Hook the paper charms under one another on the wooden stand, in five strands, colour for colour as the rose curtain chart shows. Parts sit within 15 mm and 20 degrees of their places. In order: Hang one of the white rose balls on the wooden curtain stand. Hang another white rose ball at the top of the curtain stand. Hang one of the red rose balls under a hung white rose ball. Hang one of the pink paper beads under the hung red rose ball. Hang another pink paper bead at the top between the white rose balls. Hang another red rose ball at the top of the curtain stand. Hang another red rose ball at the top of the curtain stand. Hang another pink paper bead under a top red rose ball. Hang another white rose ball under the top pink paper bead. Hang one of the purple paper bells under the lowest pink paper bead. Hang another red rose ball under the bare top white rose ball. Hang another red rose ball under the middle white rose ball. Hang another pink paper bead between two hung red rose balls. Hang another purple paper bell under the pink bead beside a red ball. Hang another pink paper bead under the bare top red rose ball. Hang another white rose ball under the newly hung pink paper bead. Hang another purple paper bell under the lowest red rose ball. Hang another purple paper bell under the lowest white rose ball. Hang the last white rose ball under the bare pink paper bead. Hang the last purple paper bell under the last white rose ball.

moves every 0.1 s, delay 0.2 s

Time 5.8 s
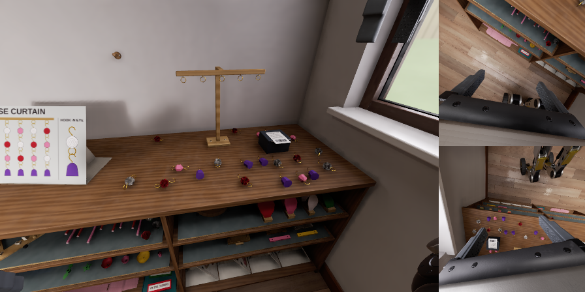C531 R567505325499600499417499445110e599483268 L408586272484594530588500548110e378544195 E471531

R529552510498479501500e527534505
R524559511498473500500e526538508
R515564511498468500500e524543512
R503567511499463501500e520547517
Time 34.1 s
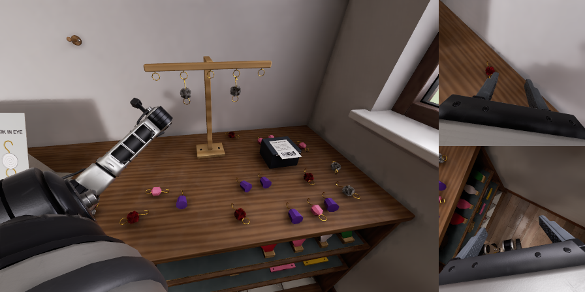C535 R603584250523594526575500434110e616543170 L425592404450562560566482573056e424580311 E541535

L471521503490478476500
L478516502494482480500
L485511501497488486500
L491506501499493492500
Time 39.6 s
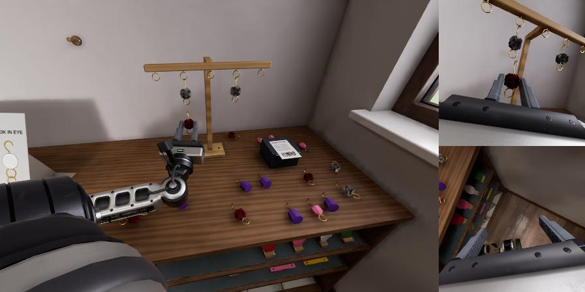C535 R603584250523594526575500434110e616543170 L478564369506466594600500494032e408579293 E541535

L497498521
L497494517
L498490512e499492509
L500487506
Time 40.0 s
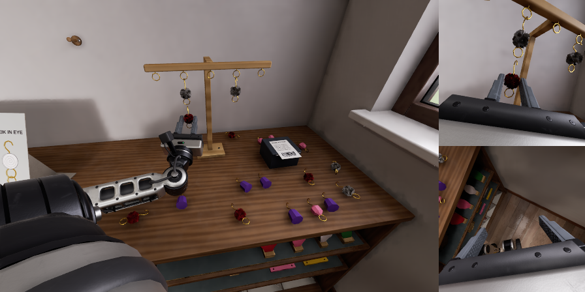C535 R603584250523594526575500434110e616543170 L477563378506465594600500494032e408578296 E541535

L500487501
L500493496
L501499493
L501502492
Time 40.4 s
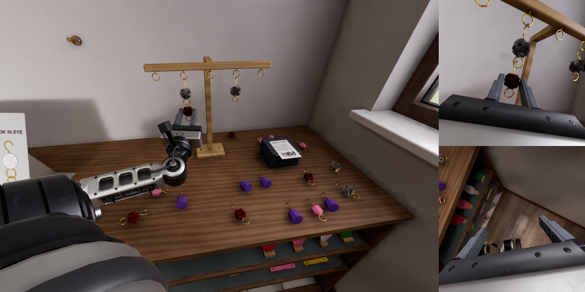C535 R603584250523594526575500434110e616543170 L477558379506466594600500494032e408575298 E541535

L501505492
L501507494
L500507497
L500504499
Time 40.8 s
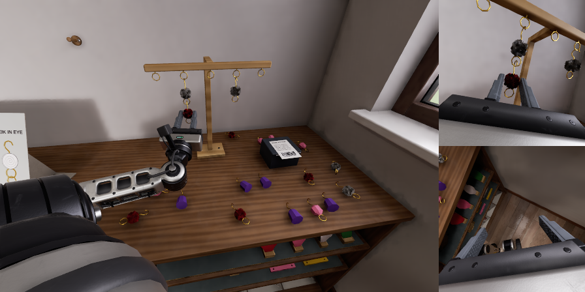C535 R603584250523594526575500434110e616543170 L477560376506466594600500494032e408576296 E541535

hold
hold
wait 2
L500500500500500500524
hold
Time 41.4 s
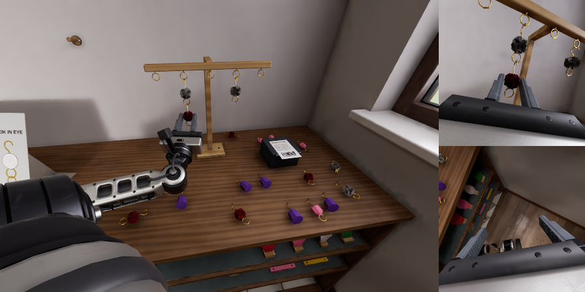C535 R603584250523594526575500434110e616543170 L477561375506466594600500494032e408577296 E541535

hold
hold
L500502494
L499507482
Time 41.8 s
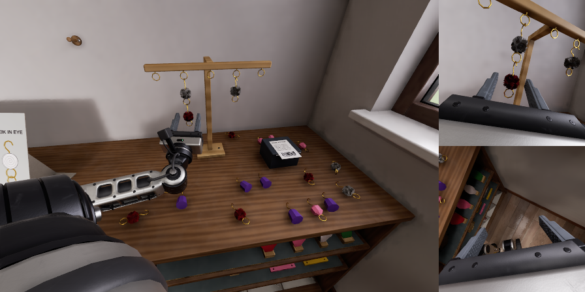C535 R603584250523594526575500434110e616543170 L477561375506466594600500494056e408577296 E541535

L500513472497500500500
L502520468491500500500
L508525477482500501500e500505492
L515529494471500502500e509507507
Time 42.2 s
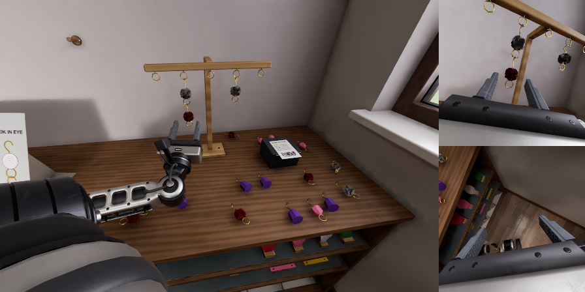C535 R603584250523594526575500434110e616543170 L477565366506469595600500494056e406578292 E541535

L520531505465500502500e518510519
L521532506463500502500
L521532504462501502500
L521531502462501503500
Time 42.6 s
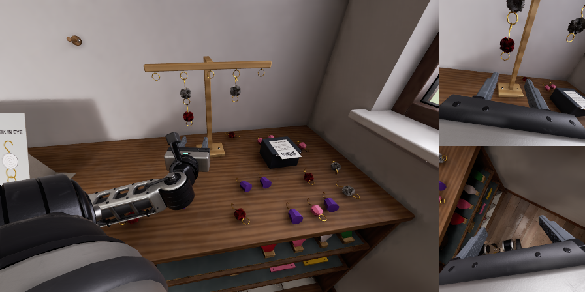C535 R603584250523594526575500434110e616543170 L485580364505521598600499495056e413583296 E541535

L522531500462501503500
L525530497462500502500
L532528492462499501500
L541525487463499501500
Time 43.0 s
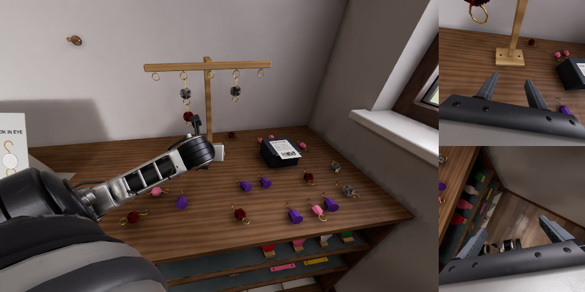C535 R603584250523594526575500434110e616543170 L495594364504571571600500495056e431587309 E541535

L549520481466498501500e558493527
L555515477471497501500e547478530
L555510476478495500500e543476524
L556507474483494499500e545483514
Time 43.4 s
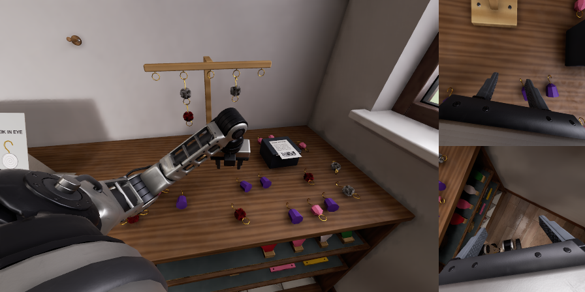C535 R603584250523594526575500434110e616543170 L516603357500596526600500497056e456584321 E541535

L557505473487495499500e546485508
L557503473489495499500e544481506
L556502473489494498500e541476505
L556503473490494498500e541474503
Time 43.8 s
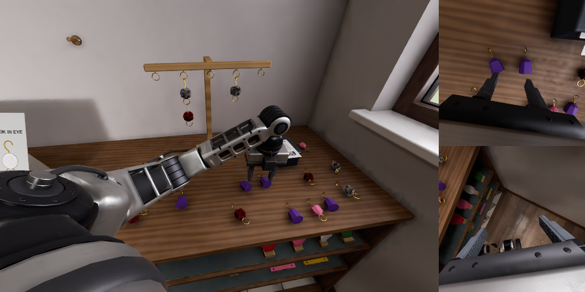C535 R603584250523594526575500434110e616543170 L541605345499600504600501505056e476576326 E541535

L555503474490494498500e543477496
L553502475490494498500e545484487
L545502479492495498500
L532502485495497498500
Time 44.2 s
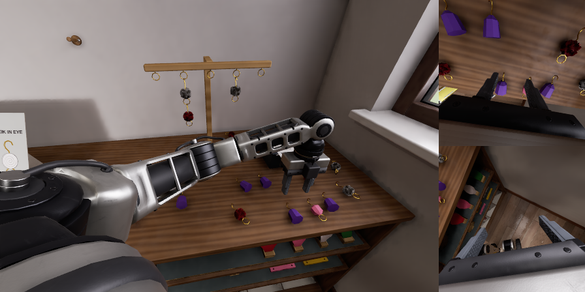C535 R603584250523594526575500434110e616543170 L562606335500599490599501513056e491567326 E541535

L519501492497498498500
hold
L502501500
hold
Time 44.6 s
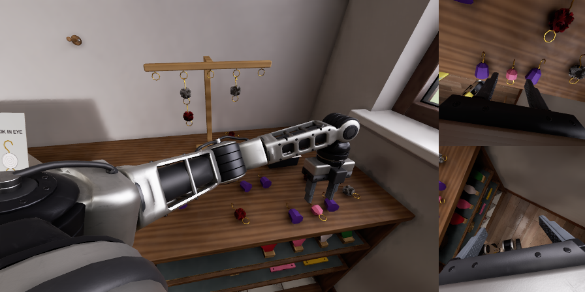C535 R603584250523594526575500434110e616543170 L574606329502598482599501517056e504563320 E541535

hold
hold
L500505496500496500490
L500511492500493500500
L500517493501495500500
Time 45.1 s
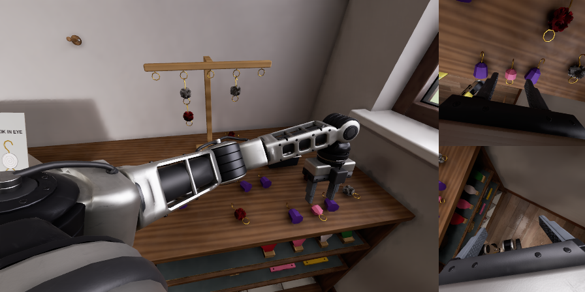C535 R603584250523594526575500434110e616543170 L574606329503598483599500517056e504563320 E541535

L500520496
L500519498500499500500
L501515499
L500508499
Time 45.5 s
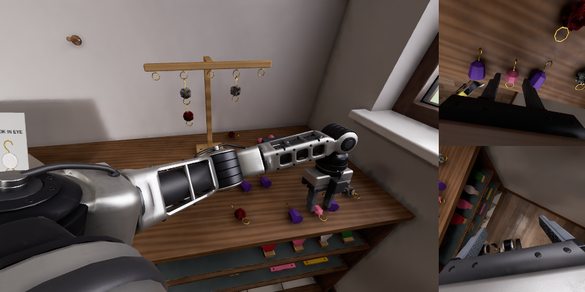C535 R603584250523594526575500434110e616543170 L574613326504599484597500524046e503568318 E541535

L500503499
hold
hold
hold
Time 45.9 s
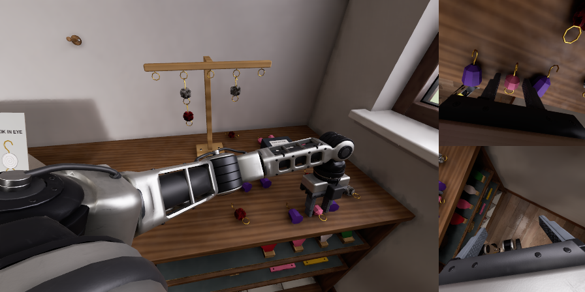C535 R603584250523594526575500434110e616543170 L574617326504599483597500525046e503569317 E541535

L500500500500500500476
hold
hold
hold
L500492500
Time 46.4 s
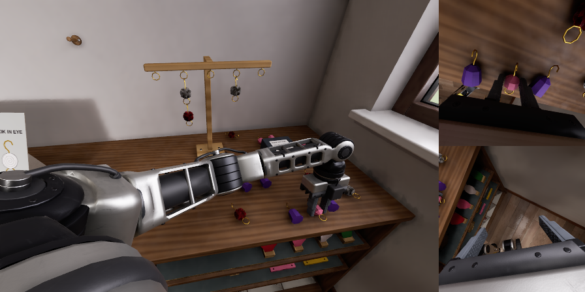C535 R603584250523594526575500434110e616543170 L575617326504599483597500525026e503569317 E541535

L500479500
L490469501502505500500
L472467502506512501500
L457469504510519501500e462489528
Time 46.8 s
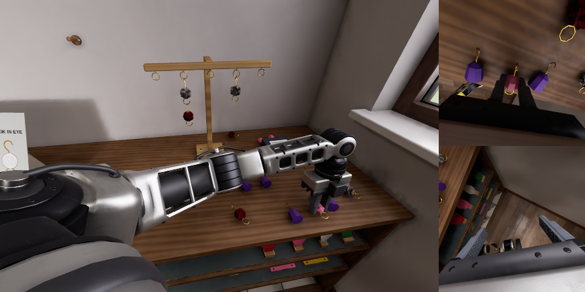C535 R603584250523594526575500434110e616543170 L575613326504599484597500524026e503568318 E541535

L446475504512523501500e449477535
L440479504513526501500e441468534
L439481503513527500500e439471525
L440480503513526498500e437480515
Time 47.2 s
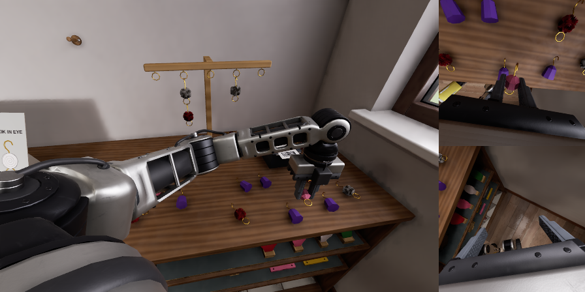C535 R603584250522594526575500434110e616543170 L554599327501600501600499494026e480559333 E541535

L442479503513526496500e433484507
L446480503512525495500
L452482502510523495500
L462487501507518496500
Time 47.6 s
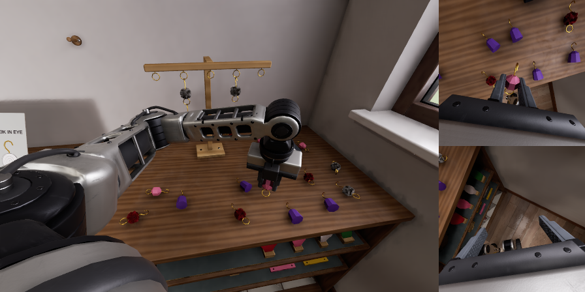C535 R603584250522594526575500434110e616543169 L528590329511597520589499455026e451551337 E541535

L474491501505512497500
L486495501503507498500
L495498501
hold
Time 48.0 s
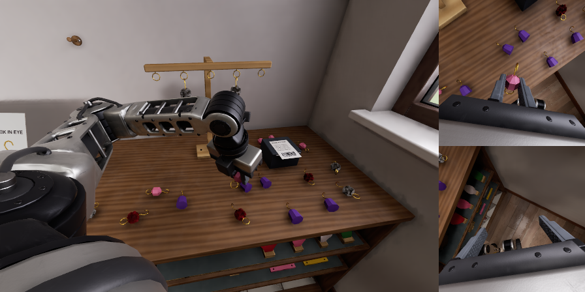C535 R603584250523594526575500434110e616543170 L514584329522594526576500435026e432546332 E541535

L500500500
hold
B500500501
B500500504
B500500509
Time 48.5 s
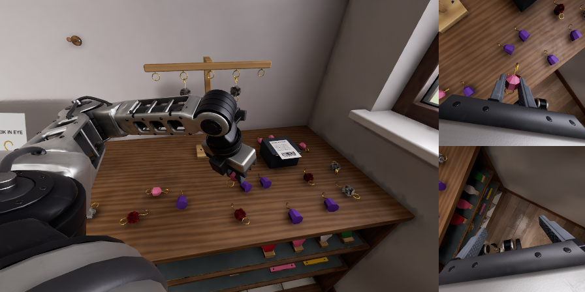C535 R603584250523594526575500434110e616543170 L513584329523594526575500434026e432546332 E541535

B500500514
B500500518
B500500522
B500500527
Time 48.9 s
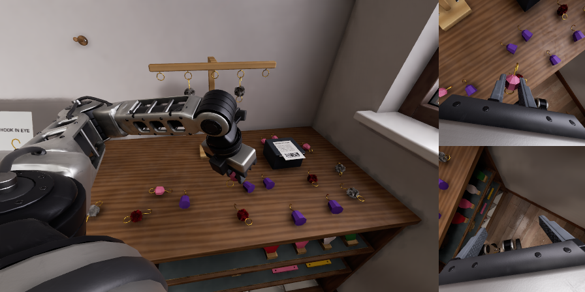C535 R603584250523594526575500434110e617543171 L513584329523594526575500434026e431546331 E541535

B500500531
R500500501 L499500501 B500500535
B500500539
B500500544
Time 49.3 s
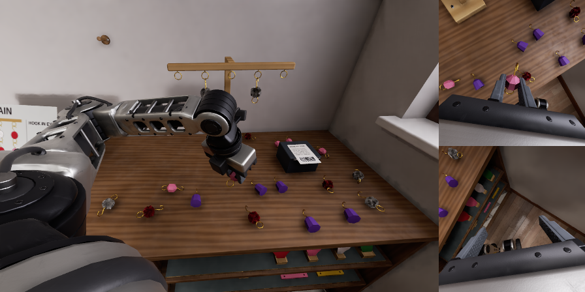C535 R603584250523594526575500434110e617543172 L513584329523594526575500434026e430546331 E541535

B500500548
B500500551
B500500554
B500500558
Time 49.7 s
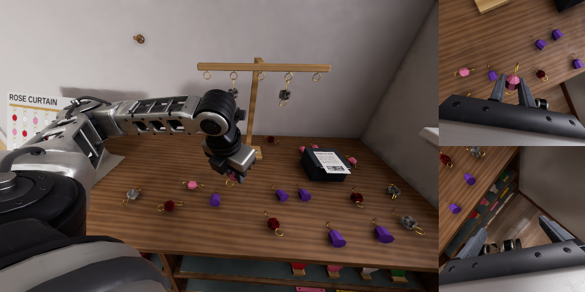C535 R603584251523594526575500434110e616543170 L513584330523594526575500434026e431546332 E541535

B500500562
B500500565
L499500500 B500500567
B500500570
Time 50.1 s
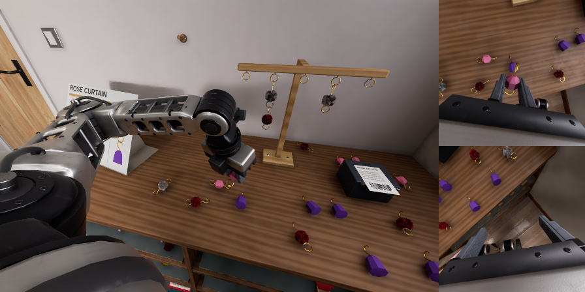C535 R603584251523594525575500434110e616543170 L513584329523594526575500434026e431546332 E541535

B500500572
R499500501 B500500575
B500500577
B500500579
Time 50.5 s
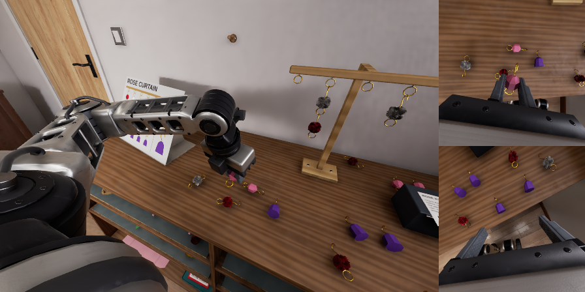C535 R603584251523594525575500434110e616543170 L512584330523594526575500434026e431546332 E541535

B500500580
B500500581
B500500583
B500500584
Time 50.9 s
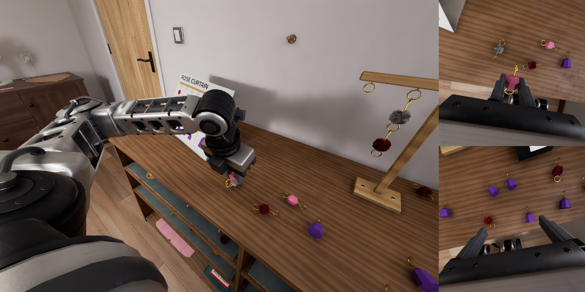C535 R603584251523594525575500434110e618543174 L512584329523594526575500434026e427546330 E541535

B500500584
B500500584
B500500585
B500500585
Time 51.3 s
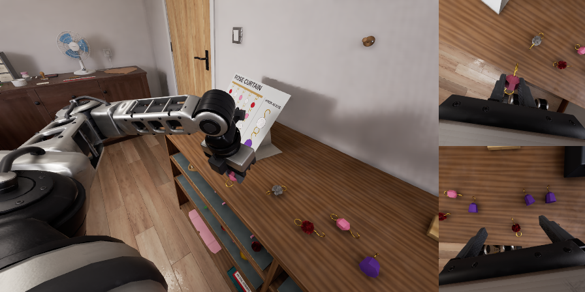C535 R603584251522594525575500434110e618543174 L512584329523594526575500434026e427546329 E541535

B500500584
B500500584
B500500583
B500500582
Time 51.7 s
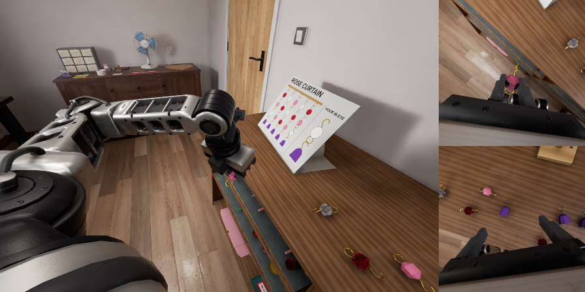C535 R603584251522594525575500434110e617543170 L512584329523594526575500434026e431546332 E541535

B500500580
B500500579
B500500577
B500500575
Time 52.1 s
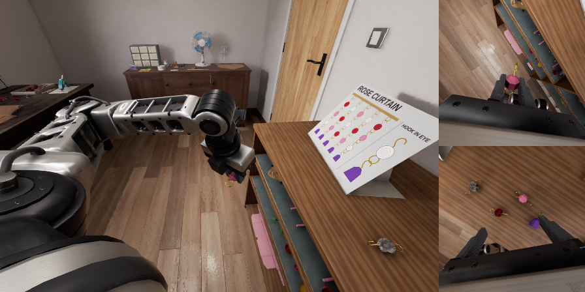C535 R603584251523594525575500434110e617543170 L512584329523594526575500434026e431546332 E541535

B500500573
B500500571
B500500568
B500500565
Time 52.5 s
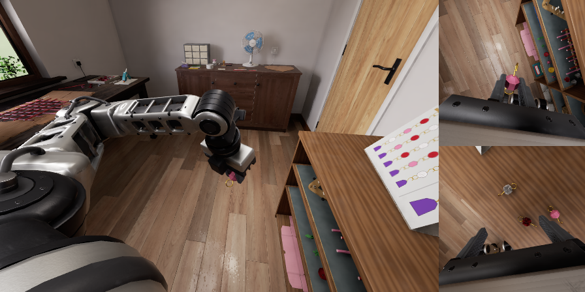C535 R603584251523594525575500434110e618543174 L512584329523594526575500434026e428546330 E541535

B500500561
R500500499 B500500558
B500500555
B500500552
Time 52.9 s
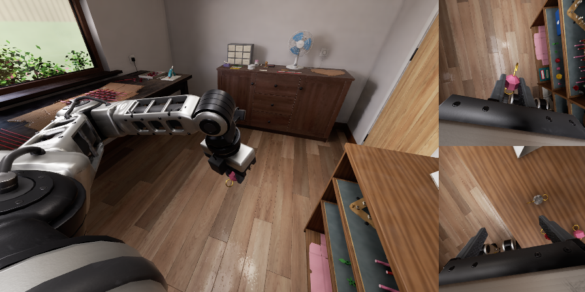C535 R603584251523594525575500434110e617543170 L512584329523594526575500434026e431546332 E541535

L501500500 B500500548
B500500544
B500500540
B500500536
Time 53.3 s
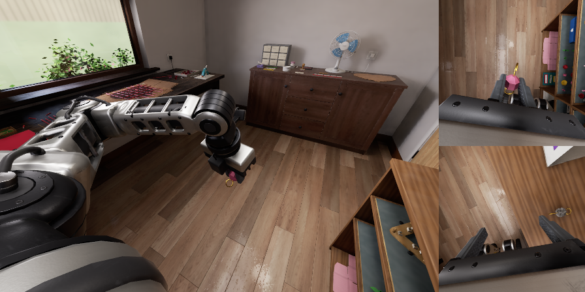C535 R603584251523594525575500434110e617543170 L513584329523594526575500434026e431546332 E541535

B500500532
B500500527
B500500523
R501500499 B500500519
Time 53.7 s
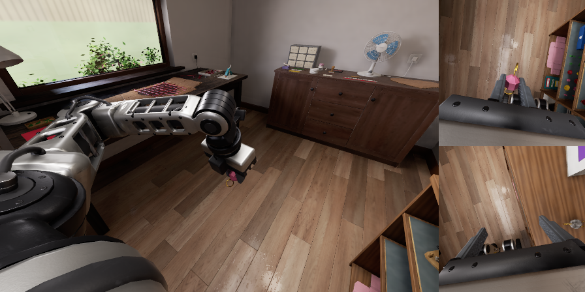C535 R603584251523594525575500434110e617543170 L513584329523594526575500434026e431546332 E541535

B500500514
L501500499 B500500509
B500500505
hold
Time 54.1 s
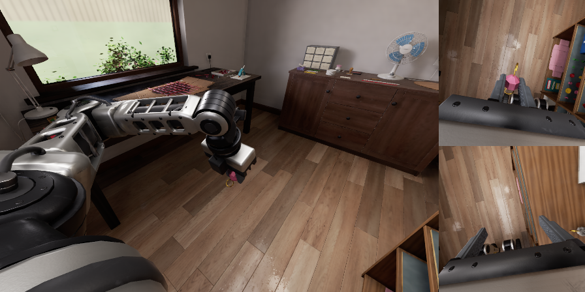C535 R603584250523594526575500434110e616543170 L513584329523594526575500434026e431546332 E541535

hold
hold
B496500498
B484500493
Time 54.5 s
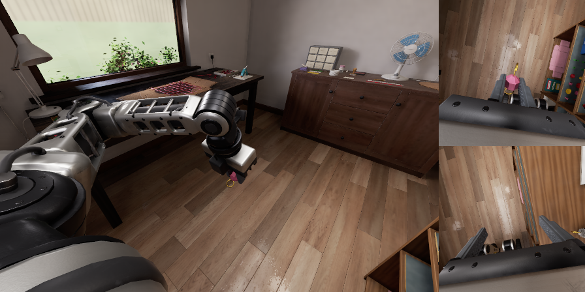C535 R603584250523594526575500434110e616543170 L513584329523594526575500434026e432546332 E541535

B468500486
B456501481
B452501479
B457501481
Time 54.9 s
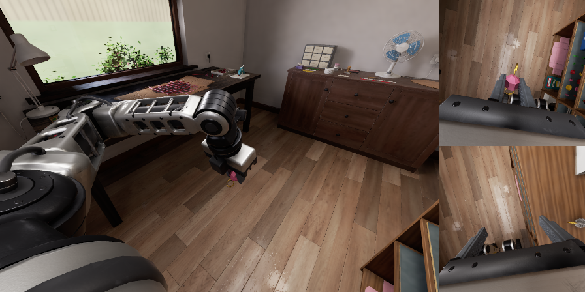C535 R603584250522594525575500434110e616543170 L513584329523594526575500434026e432546332 E541535

B469500486
B486500493
B498500495
B502500490
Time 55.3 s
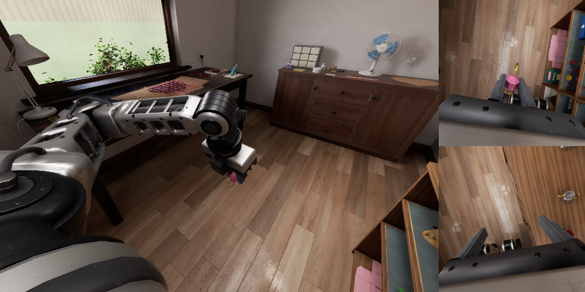C535 R603584250523594526575500434110e617543170 L513584329523594526575500434026e432546333 E541535

B502500482
B501500473
L501500500 B500500464
R500500499 B499500456
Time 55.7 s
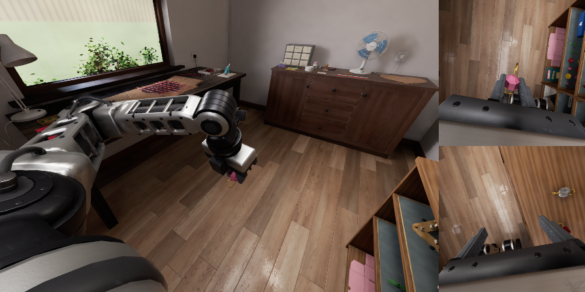C535 R603584250523594526575500434110e616543170 L513584329523594526575500434026e432546332 E541535

B499500449
B499500443
B500500438
L501500500 B500500433
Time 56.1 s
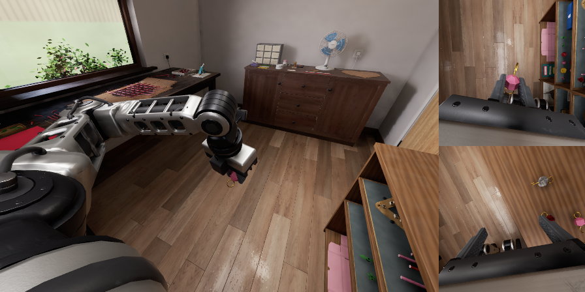C535 R603584250523594526575500434110e617543172 L513584329523594526575500434026e429546331 E541535

B500500428
R501500499 B500500424
B500500422
B500500421
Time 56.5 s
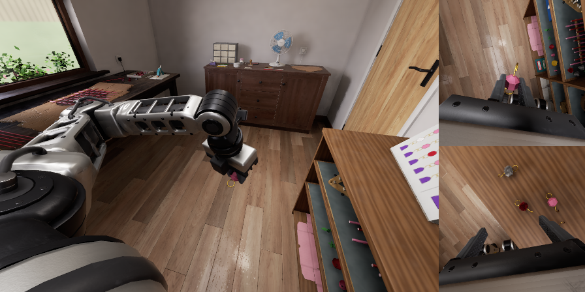C535 R603584250523594526575500434110e616543169 L513584329523594526575500434026e432546332 E541535

B500500420
B500500420
B500500422
B500500424
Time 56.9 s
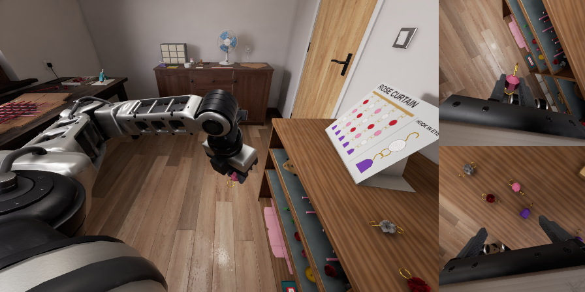C535 R603584250523594526575500434110e616543169 L513584329523594526575500434026e432546332 E541535

B500500427
B500500431
B500500436
B500500441
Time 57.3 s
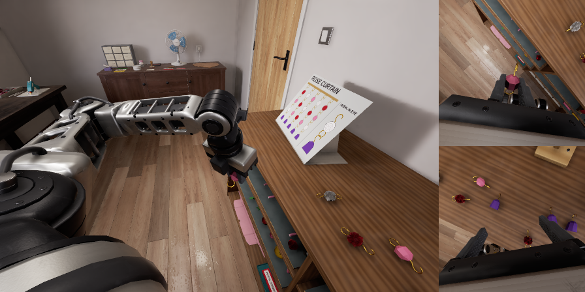C535 R603584250523594526575500434110e616543169 L513584329522594526575500434026e432546332 E541535

B500500447
R499500501 B500500454
L499500500 B500500462
B500500470
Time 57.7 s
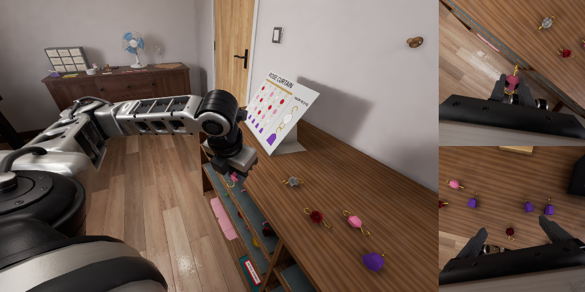C535 R603584250523594526575500434110e616543169 L513584329522594526575500434026e432546332 E541535

B500500478
B500500486
R500500501 L499500500
hold
